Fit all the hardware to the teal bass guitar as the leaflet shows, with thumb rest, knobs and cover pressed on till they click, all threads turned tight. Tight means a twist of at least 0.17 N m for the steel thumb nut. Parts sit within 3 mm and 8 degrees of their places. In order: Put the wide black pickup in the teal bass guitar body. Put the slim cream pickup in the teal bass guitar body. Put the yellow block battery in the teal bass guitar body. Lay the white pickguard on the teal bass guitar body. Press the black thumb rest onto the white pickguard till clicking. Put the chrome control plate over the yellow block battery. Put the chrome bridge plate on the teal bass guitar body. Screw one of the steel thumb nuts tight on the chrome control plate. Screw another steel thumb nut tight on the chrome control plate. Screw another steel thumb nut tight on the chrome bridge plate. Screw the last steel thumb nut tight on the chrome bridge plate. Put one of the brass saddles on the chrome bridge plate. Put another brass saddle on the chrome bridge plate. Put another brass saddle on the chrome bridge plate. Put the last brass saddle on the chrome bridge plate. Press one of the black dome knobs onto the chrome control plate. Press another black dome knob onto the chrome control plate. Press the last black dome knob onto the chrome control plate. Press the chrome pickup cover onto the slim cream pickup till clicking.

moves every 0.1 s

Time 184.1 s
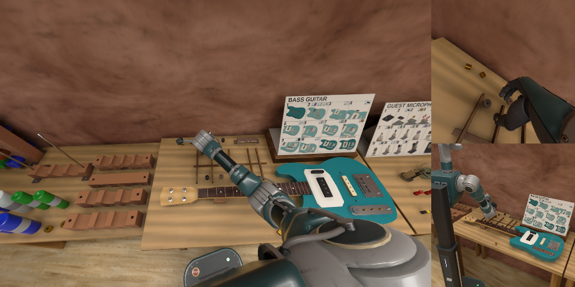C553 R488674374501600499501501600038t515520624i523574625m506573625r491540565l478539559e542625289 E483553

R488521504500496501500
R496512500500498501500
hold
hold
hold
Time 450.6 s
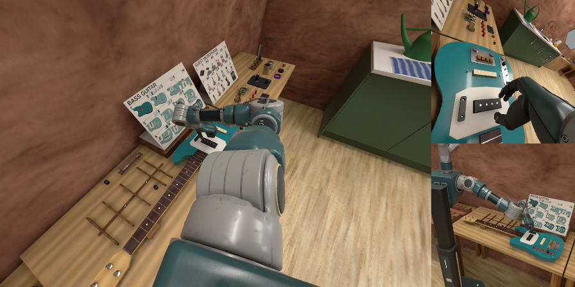C553 R488657379501600500589499546033t515523624i524570625m507571625r490540566l478539559e541586342 E426553

R451502458499478500500e478513502
R449503459499478500500e474520499
R448502461500478501500
R448502462500478501500
R446502465499478500500
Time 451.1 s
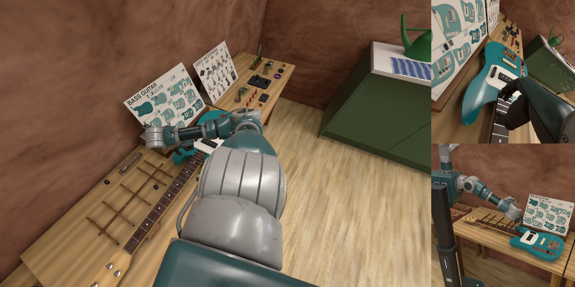C553 R462658358501600500563499578033t515523624i524571625m507571625r490540566l478539559e526597341 E426553

R444503467500477500500
R444503470500477501500
R444502472500478501500
R442501475500478501500
R441502478500477501500e459506490
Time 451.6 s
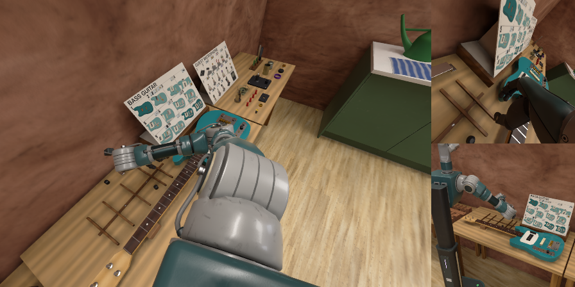C553 R431660343501600500526500596033t515523624i524571625m507571625r490540566l478539559e505608335 E426553

R441502480500477501500e460503491
R440501483500478501500e460501489
R439501485500478501500e460500487
R439501488500478501500e460497486
R439502490500479501500e461495485
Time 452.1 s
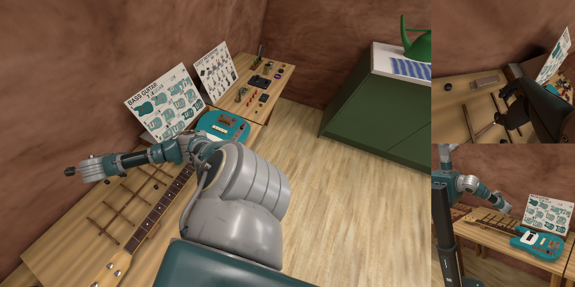C553 R399661335502600500485500599033t515523624i524571625m507571625r490540566l478539559e483608328 E426553

R439501493500479501500e461492484
R442501495500480501500e462490484
R448501497500482501500e465489483
R462502499499487501500e473491486
R477503500499492501500e483494490
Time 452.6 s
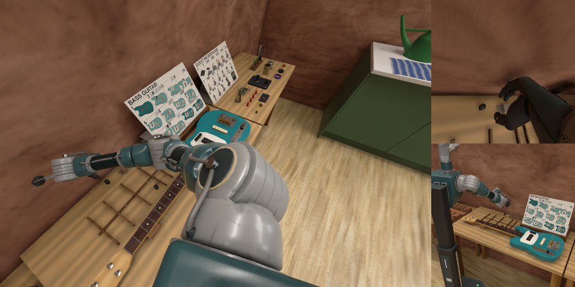C553 R371662333502600501454500589033t515523624i524571625m507571625r490540566l478539559e464603319 E426553

R490503501e492497494
hold
R501500499500500501500
Ri500501500
hold
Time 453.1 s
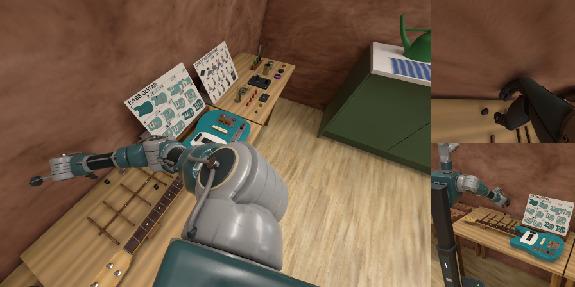C553 R367663333501600500450500587032t515523624i524570625m506570625r490540566l478539559e462602318 E426553

R501501500
R501508500
R502517500499500501500
R502524499
R502526499500500500500
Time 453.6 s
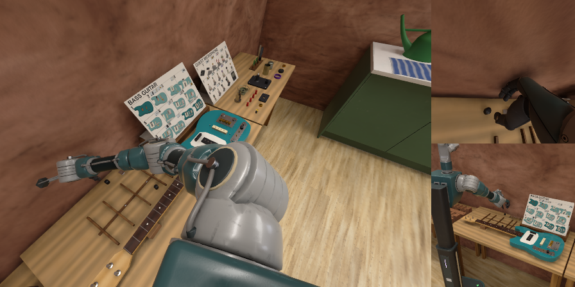C553 R367669334500600499450500587033t515523624i523571625m506571625r490540566l478539559e462604316 E426553

R501527498
R501527498
R502526499
R502524499t500503500i500497500m500497500
R501519498t500508500i500492500m500491500
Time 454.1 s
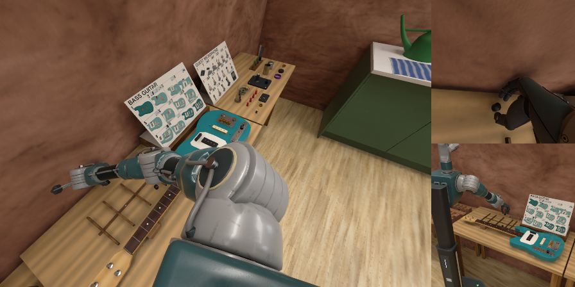C553 R368684333500600499450501587032t515523624i524570625m506570625r490540566l478539559e459607309 E426553

R501511499t500512500i500488500m500488500
R501504499t500506500i500494500m500498500
Rt501505499i500497499m500497499r500501499l501500499
Rt501510497i499496498m500495498r500500498l501500498
Rt501512496i499494498m499492497r500500497l501500497
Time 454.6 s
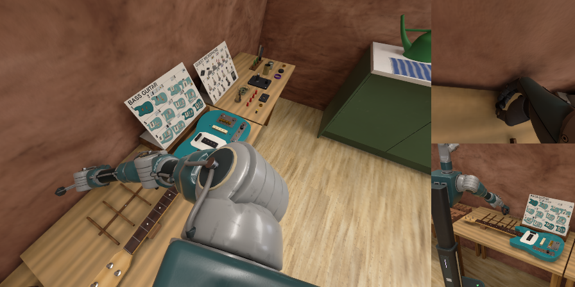C553 R367687334500600500450500587013t515533624i524562625m507561625r490540565l479539559e457607307 E426553

Rt501508497m499496498r500500497
Rt501508498m500496499r500500497l500500498
Rm500496499r500500497l500500498
R501492498t500509498r500500497l500500498
R502484499t500510497i499494498m500495498r500500497l501501498
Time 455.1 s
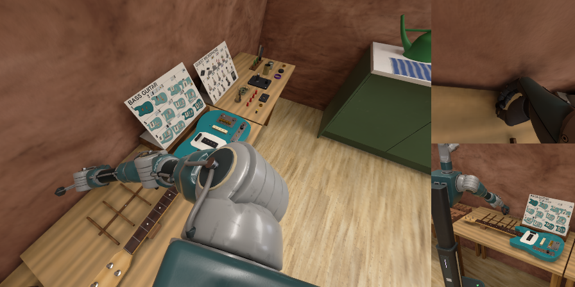C553 R367687333500600500450500587012t515534624i524561625m506560625r490540561l479539555e458607307 E426553

R508475502500502500500r500501497l500501498
R518470506500506500500t500511497l500501498e519498526
R533468512500512500500i499493498m500494497l500501498
R546471518500516500500t501513496i499492498m500493497r499501499
R554477521500519500500l500501499
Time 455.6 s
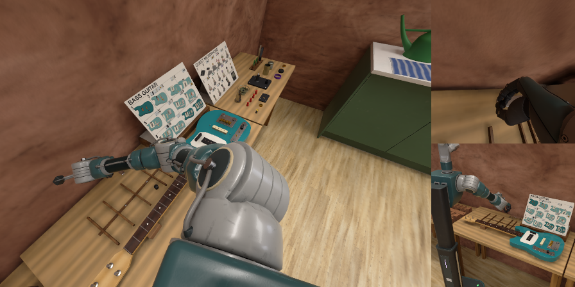C553 R377673337500600500461500592011t515534624i524560625m506560625r491541557l479541552e472607321 E426553

R558482523499520499500t501514495r499501499
R559487523499521499500r500501499
R559491524500522499500e538495521
R560495524500522499500
R561497524500522499500
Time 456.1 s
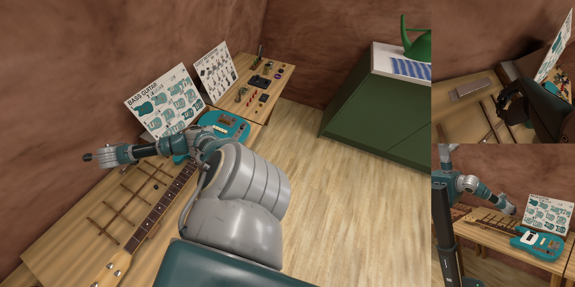C553 R411665351500600500501500600010t515534624i524560625m507560625r490542556l478542551e493606333 E426553

R561500524500522500500
R560500525500521500500
R560500525499521499500e537485514
R561500524499522499500
R560499524500522499500
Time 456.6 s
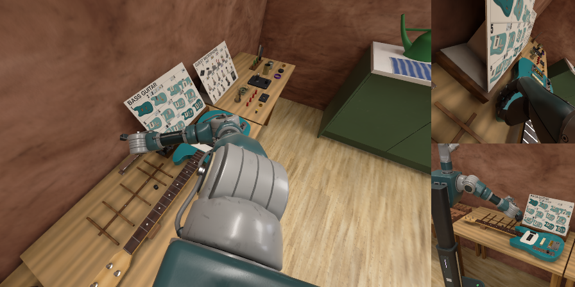C553 R442665364500600500540500592010t515534624i524560625m507560625r490542556l478542551e514600340 E426553

R560499524500521499500
R560499524500521500500
R561499525500522500500e530471510
R561499525500522499500
R560498525500521499500
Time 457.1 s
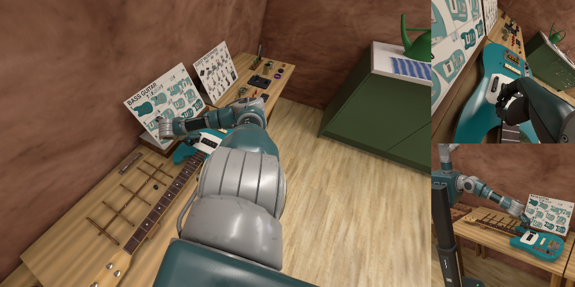C553 R474664378500600500572500569010t515534624i524560625m507560625r490542556l478542551e531586345 E426553

R560498524500521499500
R561498524501521500500
R561498524501521500500
R562498524500521499500
R562499524500522499500
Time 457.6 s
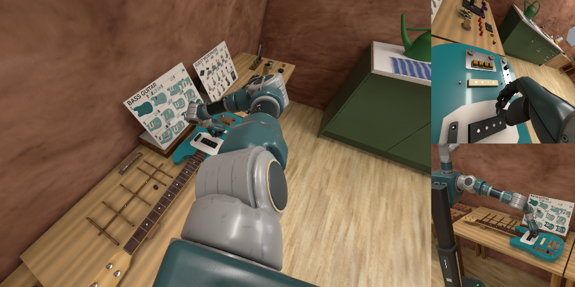C553 R505664391500600500593500537010t515534624i524560625m507560625r490542556l478542551e541570347 E426553

R561499524500521499500
R559499522500520499500
R553499519501518499500
R538501513501514499500
R523502508500508500500
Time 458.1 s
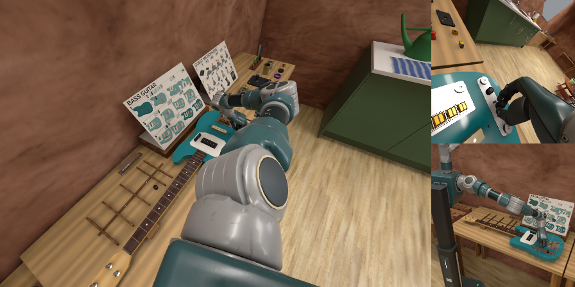C553 R532665403500600500600500503010t515534624i524560625m507560625r490542556l478542551e548574343 E426553

R510501503500504500500
R503500500
R501499498501500499500
hold
hold
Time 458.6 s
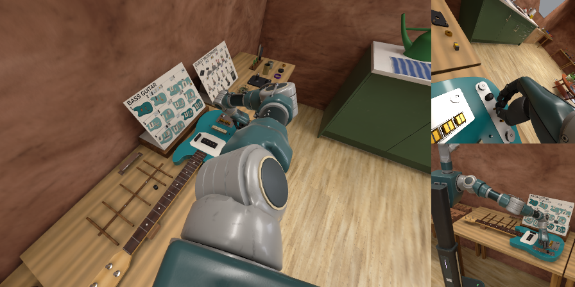C553 R535665405500600501600500499010t515534624i524560625m507560625r490542556l478542551e548574343 E426553

hold
hold
R499498498
hold
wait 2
R498503497500500498500
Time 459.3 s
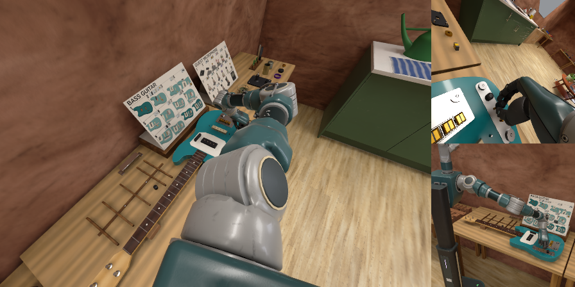C553 R535665404501600501600499500010t515534624i524560625m507560625r490542556l478542551e548574343 E426553

R497507496501500497500
R497509497501500497500
R499511498e490509501
R500511498
R500509498
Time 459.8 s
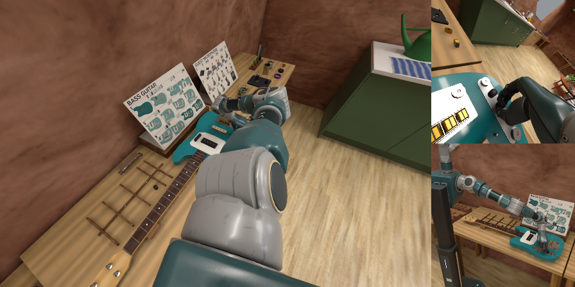C553 R534671404504600501600496499010t515534624i524560625m507560625r490542556l478542551e544578344 E426553

R500505498
Rt501512496i498492497r500501499
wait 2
Rt500506498i499496499m500496498
Rt500501500i501500500m500500501r500499500
Rt500499500i500501500m500501500
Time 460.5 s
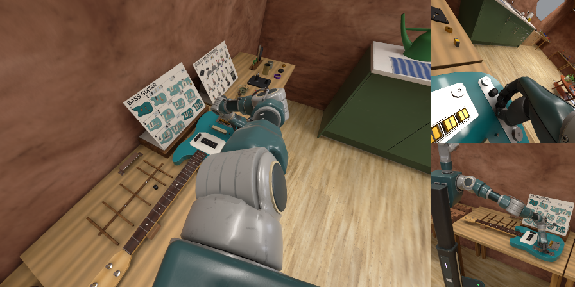C553 R534672404504600501600496499012t515533624i525561625m507560625r490542556l478542551e543579344 E426553

Rt500499500i500502500m500502500
Rt500498500i500502500m500502500
Rt500498500i500503500m500503500
Rt500497500i500504500m500504500
Rt500498500i500502500m500503500
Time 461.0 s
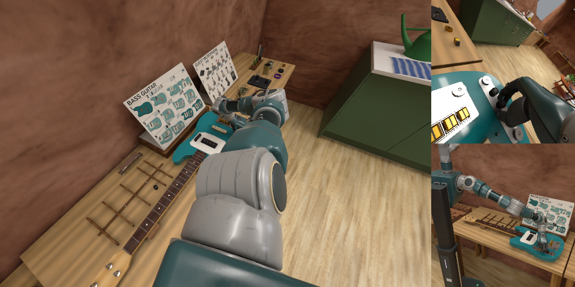C553 R534672404504600501600496499020t515530624i525565625m507565625r490542556l478542551e543580343 E426553

Rt500498500i500502500m500502500r500499504l500500502
Rt500498500i499501500l500499503
R502495498500500501500r500499507l500499503
R504490499499500503500l501498506
R504486500499500504500t500504500i500495500m500495500r500500506l501498506
